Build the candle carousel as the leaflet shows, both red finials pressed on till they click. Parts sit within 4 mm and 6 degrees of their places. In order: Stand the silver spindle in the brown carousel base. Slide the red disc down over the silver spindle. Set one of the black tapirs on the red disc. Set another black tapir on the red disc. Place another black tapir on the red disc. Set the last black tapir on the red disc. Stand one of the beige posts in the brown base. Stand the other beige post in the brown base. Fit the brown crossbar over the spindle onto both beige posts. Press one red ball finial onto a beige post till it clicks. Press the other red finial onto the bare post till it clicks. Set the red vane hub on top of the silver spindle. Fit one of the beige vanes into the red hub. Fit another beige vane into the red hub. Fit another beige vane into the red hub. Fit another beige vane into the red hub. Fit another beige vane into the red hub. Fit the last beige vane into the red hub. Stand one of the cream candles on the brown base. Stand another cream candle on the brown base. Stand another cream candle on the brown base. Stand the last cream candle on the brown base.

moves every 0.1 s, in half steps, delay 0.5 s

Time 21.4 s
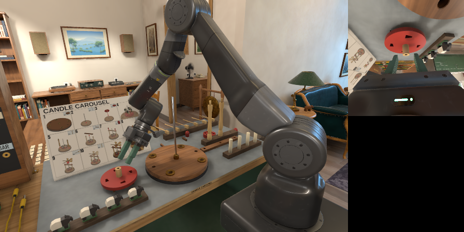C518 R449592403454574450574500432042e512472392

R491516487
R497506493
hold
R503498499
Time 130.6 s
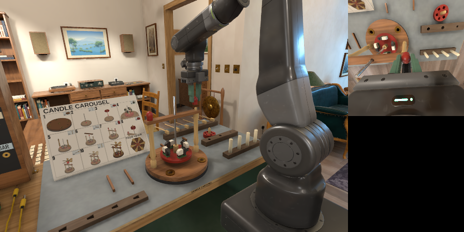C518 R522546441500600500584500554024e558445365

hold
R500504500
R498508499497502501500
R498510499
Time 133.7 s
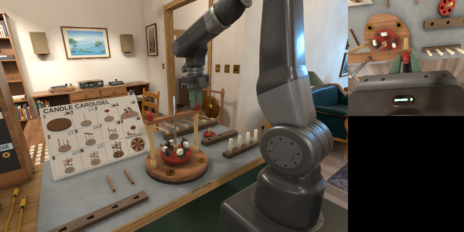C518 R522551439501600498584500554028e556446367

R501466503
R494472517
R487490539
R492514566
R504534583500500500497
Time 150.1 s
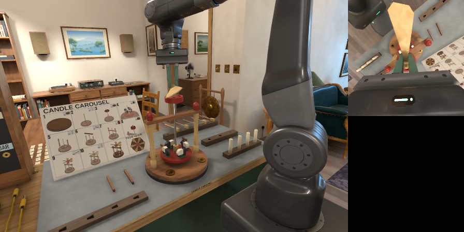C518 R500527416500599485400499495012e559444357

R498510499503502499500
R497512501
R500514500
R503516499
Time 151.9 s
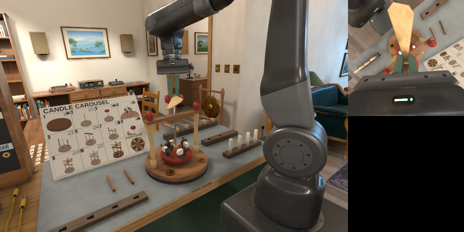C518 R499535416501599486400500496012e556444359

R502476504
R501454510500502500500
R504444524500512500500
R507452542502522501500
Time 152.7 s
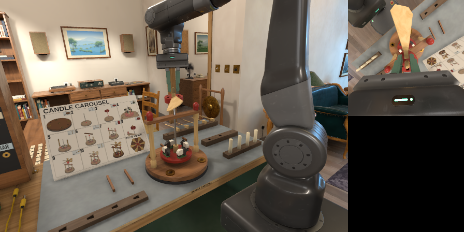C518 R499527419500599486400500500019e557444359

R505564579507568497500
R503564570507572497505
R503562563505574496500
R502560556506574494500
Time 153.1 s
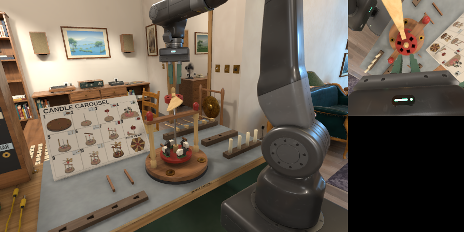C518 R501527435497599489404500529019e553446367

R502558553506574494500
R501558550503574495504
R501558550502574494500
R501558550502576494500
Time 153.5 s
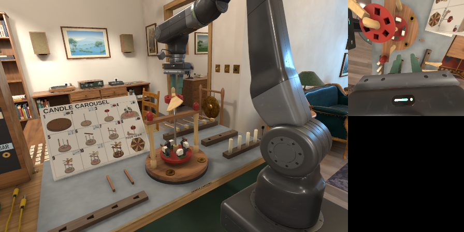C518 R502542451495600494433501574024e546450378

R501558550502576494500
R500560552502574494500
R497564560499574494500
R494568565499572494503
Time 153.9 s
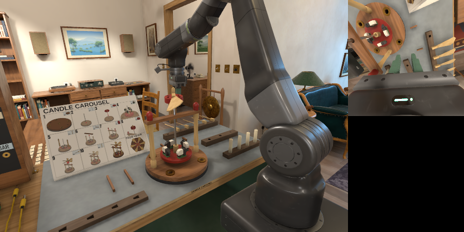C518 R502555463498600499484501599028e539456389

R493568571499566494500
R492566576498560496500
R495562579497548498500
R500558578498538499500
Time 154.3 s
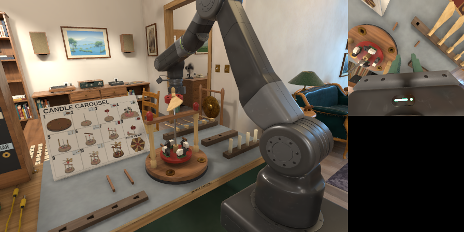C518 R501569476502600498540501592028e533466402

R504548562501526498500
R505536541500514500500
R502518520502506501500
hold
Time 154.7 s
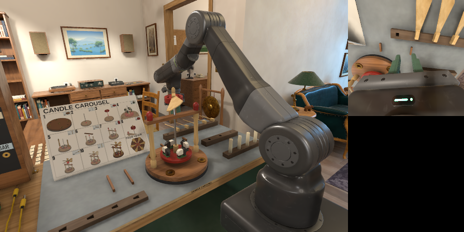C518 R500584493504600494576501565031e526483419

hold
R499498497500500500500
hold
R501498498
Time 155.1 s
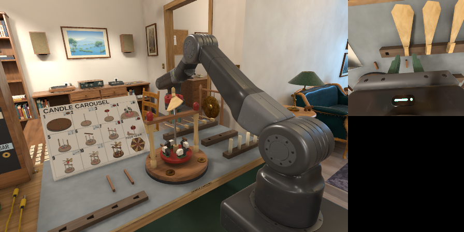C518 R500592503504600493584500554031e525494427

hold
hold
hold
hold
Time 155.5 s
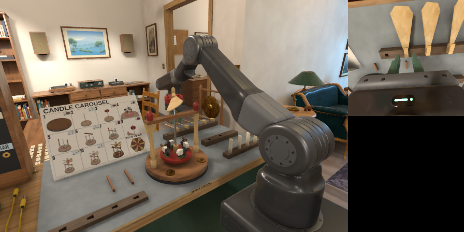C518 R500592503504600493584500554031e525494427

R500496496
hold
R501498498
hold
R501508498
R502522497503498499500
R503534495
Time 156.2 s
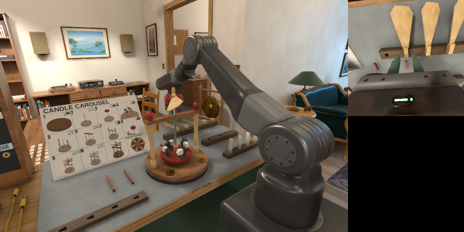C518 R500592503504600493584500554031e525494427

R503538495503500499500
R502532497
R502522497
R501512498
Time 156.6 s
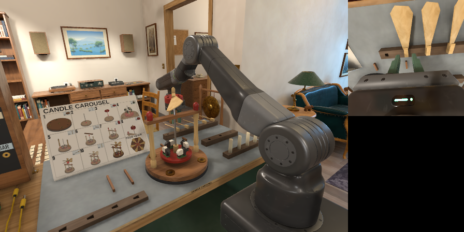C518 R500593503504600494584500554031e525495427

R501504498
hold
R501498498500500500469
hold
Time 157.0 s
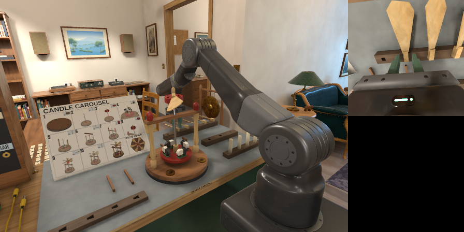C518 R501601503504600495584499554031e524497429

hold
hold
hold
hold
R501496498
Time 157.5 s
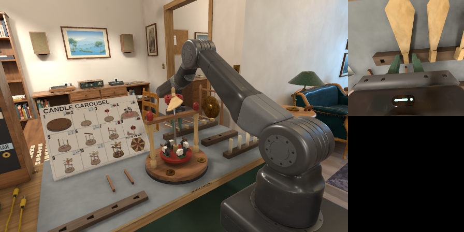C518 R501602503505600495584499554031e524498429

R501486498
R501472498
R499466497
R497464493
R496450476
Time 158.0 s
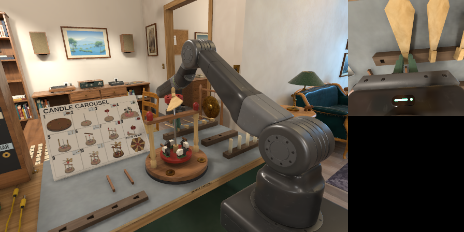C518 R501602503505600495584499554012e524498429

R496430457500504500500
R497418441500508500500
R497414434500510500500
R495414430500512500500
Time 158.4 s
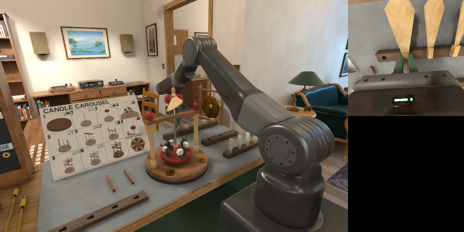C518 R500596502504600495584499554012e524494427

R496416429500516500500
R497416427502520501500
R497416427501522503500
R498418425499524502500
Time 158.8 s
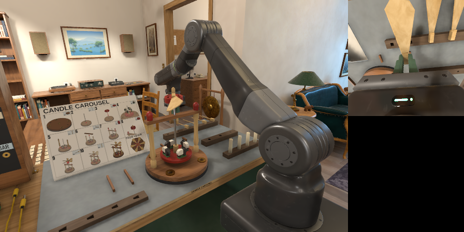C518 R499579491504600495587499550012e527479416

R498420425500526500500
R499420423502526501500
R497420422502524501500
R500424422500522500500
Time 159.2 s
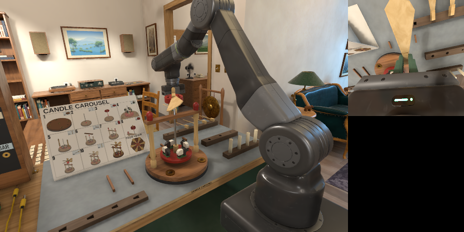C518 R498561475502600496593499537012e533465400

R501428420500518500500
R504432415500514500500
R506442412500512500500
R508466424500508500500
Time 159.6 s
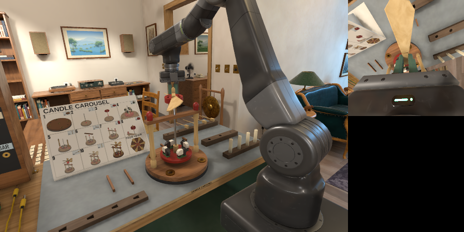C518 R498543458501600497598500518012e540454384

R508490443499504502500
R505500470
hold
R501500498
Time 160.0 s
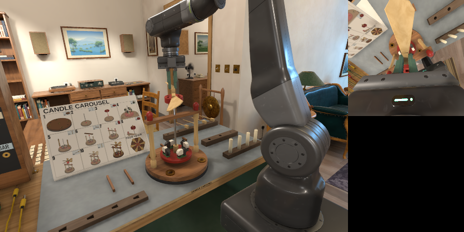C518 R498529440501600498600499506012e550447368

hold
hold
hold
R500500500
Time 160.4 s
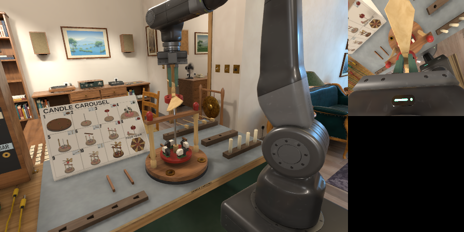C518 R499527432500600497600500504012e554445363

hold
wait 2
R502504497504502498500
R502508497
R502510497503500499500
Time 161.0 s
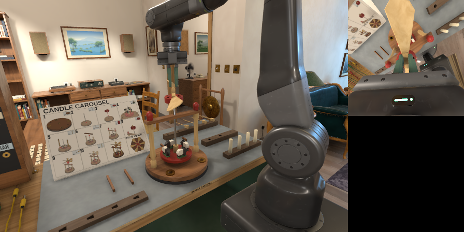C518 R499528432500600497600500505012e553445363

R501512498503500499500
R501516498
R501518498
R502520501
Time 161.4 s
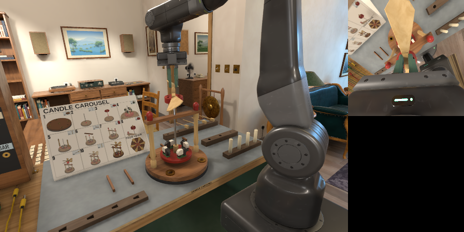C518 R499529432501600499600499504012e553445363

R503520499
R501512498
R501504498
hold
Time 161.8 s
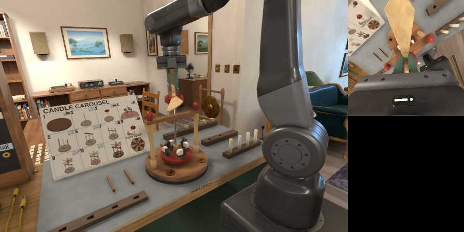C518 R499532432502600500600498504012e553446363

hold
R503504499500500500510
R501504498500500500507
hold
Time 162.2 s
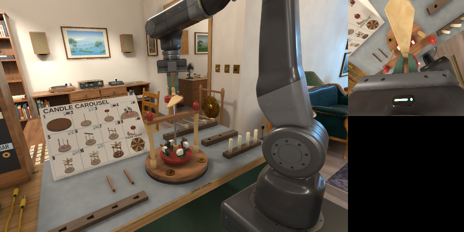C518 R499535432501600500600499504012e552446364

hold
R502488501
R502470501
R514466509
R533478526
R549496550
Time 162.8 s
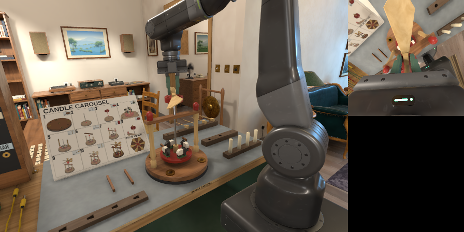C518 R499535432502600499600498504021e552446364

R559514571500496500500
R559530582500492500500
R548544585498488499500
R535556584498484499504
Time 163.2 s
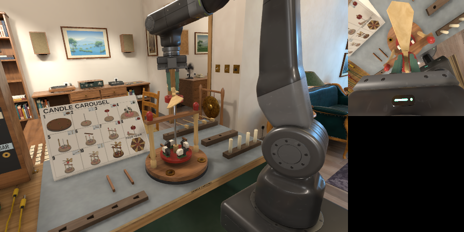C518 R500530434501600500600499504019e554445363

R524564582498480499500
R516570579497476501507
R508574576497474501500
R505576574498472499503
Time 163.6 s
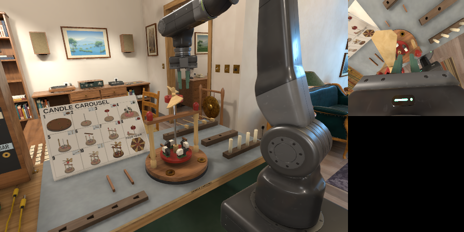C518 R513534450501600499600499508019e551448374

R502578572498472499500
R498578570498474499500
R496578571498476499500
R494576572498480499500
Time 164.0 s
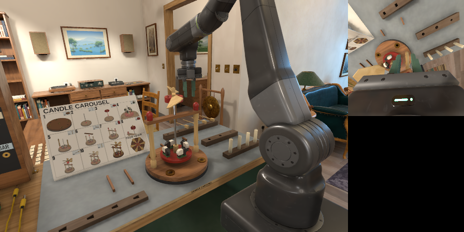C518 R517549468501600496597499524026e545456392

R497574576500486500500
R497572579500490500500
R496568581500492500500
R497556572
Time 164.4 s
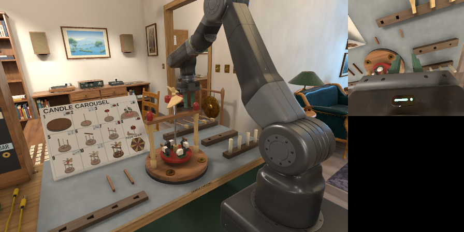C518 R517567484503600494590499544029e538469410

R495542556
R495524535
R499508513
hold
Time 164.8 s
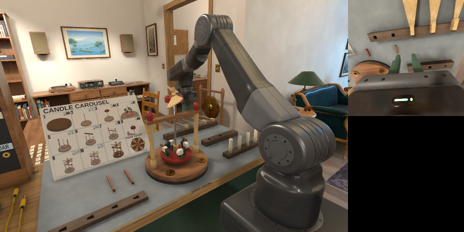C518 R516583502505600493585500553029e534487427

hold
hold
hold
hold
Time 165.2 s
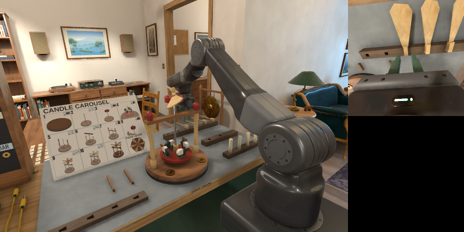C518 R515592513505600493584500554029e532497433

R499498497
hold
R499498497
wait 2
R500514496503498502500
R500532493505498503500
R500538493
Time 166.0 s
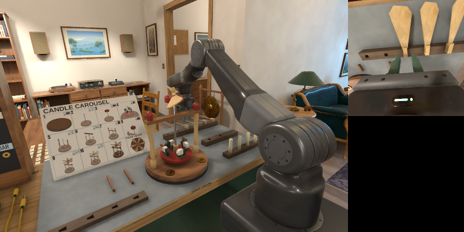C518 R515592513504600494584500554029e532497433

R500534496
R500528496
R502518497
R501508498
hold
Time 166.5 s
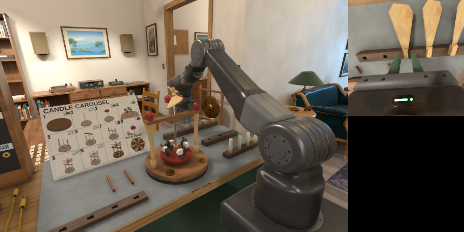C518 R515597512503600496584500554029e532498433

hold
R499496497501500503471
hold
R501498498500500500500
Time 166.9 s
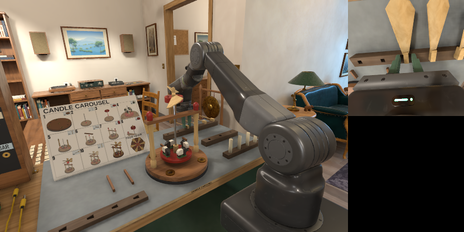C518 R516602512503600496584500554029e532500434

hold
hold
hold
hold
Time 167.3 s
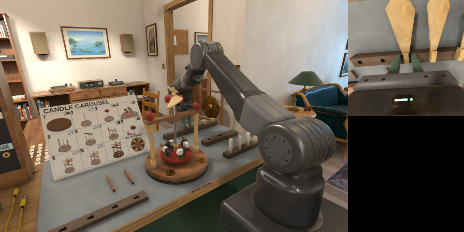C518 R515602512502600496584500554029e532499434

hold
R499492497
R499480497
R500470500
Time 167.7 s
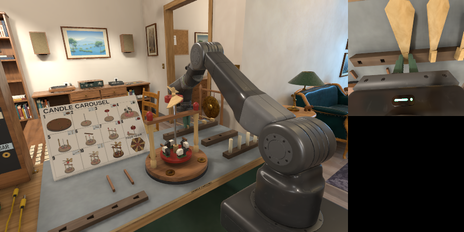C518 R515602512502600496584500554012e532499434

R500468500
R495458492
R486440481500498500500
R475426468500496500500
R471422453500494500500
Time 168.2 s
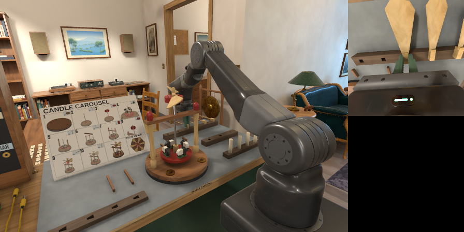C518 R515599512502600496584500554012e532498434

R470420443500494500500
R474420436500492500500
R480420435500490500500
R487418435500488500500
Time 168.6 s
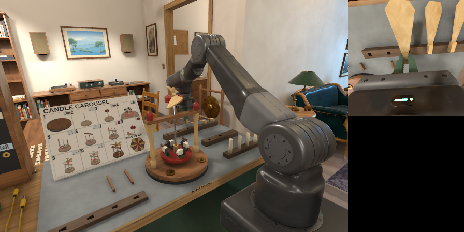C518 R512587509502600496583500556012e532490428

R493418436500486500500
R499416438500484500500
R505414439500482500500
R508414439500482500500
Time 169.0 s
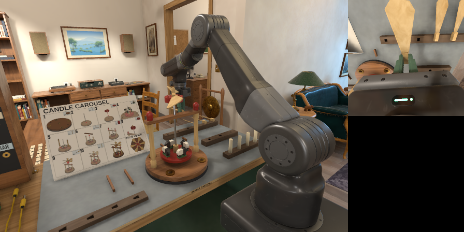C518 R506569496503600497579500561012e532476416

R505416439500482500500
R504416438499480502500
R496420436499480502500
R486426429500482500500
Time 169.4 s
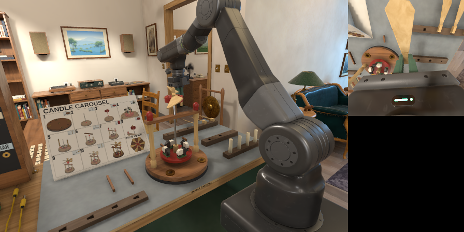C518 R506551482503600498571500570012e537464401

R475438423500486500500
R464450418500488500500
R458466414500488500500
R455484410500490500500
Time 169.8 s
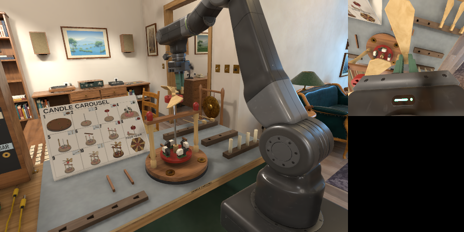C518 R506533469502600498560500580012e543454387

R461500409499492502500
R469518407499494502500
R483526418499496502500
R496526438
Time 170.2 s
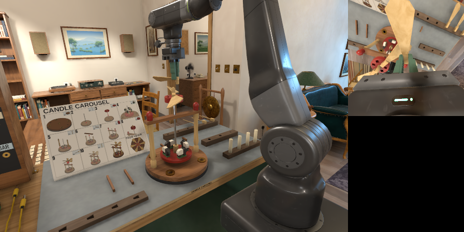C518 R498522451503600499552499586012e546449374

R504520464500498500500
hold
hold
hold
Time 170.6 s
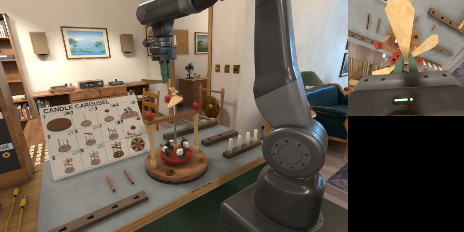C518 R491525432502600499547499588012e550446364

hold
hold
hold
R503500499
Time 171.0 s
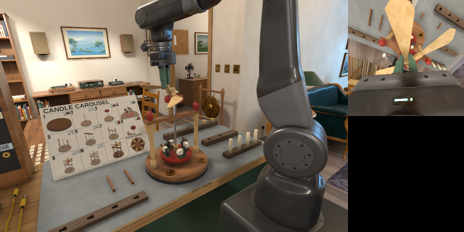C518 R491527427502600499547499588012e551446362

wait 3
R502504501499500502500
R501508506
R502510504
R502512501502500501500
R501516498
R501518498
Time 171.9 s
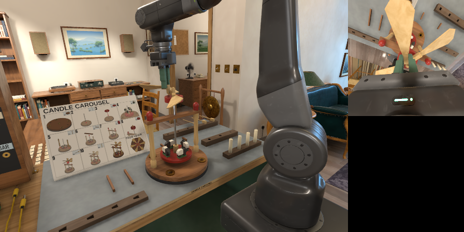C518 R492528427502600499547500588012e551446362

R503520499
R503520499
R501512498
R500504500
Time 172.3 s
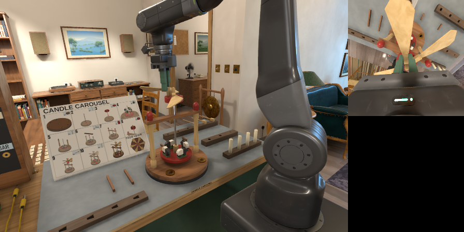C518 R492531428502600499547500588012e551446363

hold
hold
R501502498499500502510
R501502498499500502507
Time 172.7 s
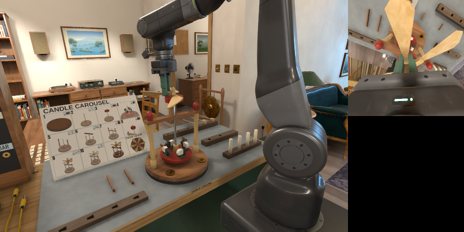C518 R492535428502600499547500588012e550446364

hold
hold
hold
hold
R503490499
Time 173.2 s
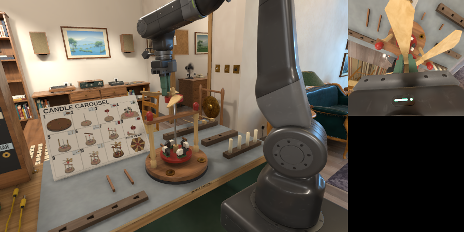C518 R492535428501600499547500589012e550446364

R502474501
R508466510
R522470526
R537478547
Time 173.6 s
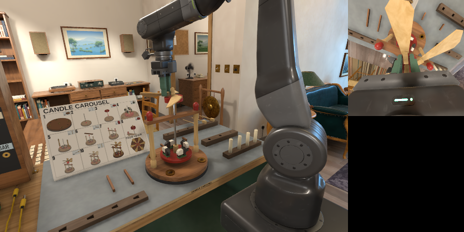C518 R492535428501600499547501588019e550446364

R550488567
R556500580501502498500
R556514583501504498500
R552526583500506500503
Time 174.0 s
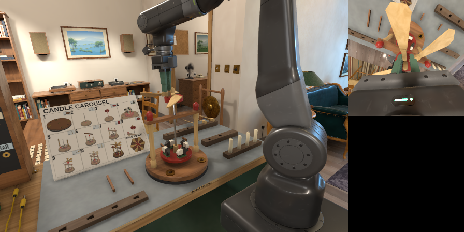C518 R493529431501600499547501588019e551446364

R549536583500510500500
R544546580501512498505
R540554575499514497500
R537558573499516497507
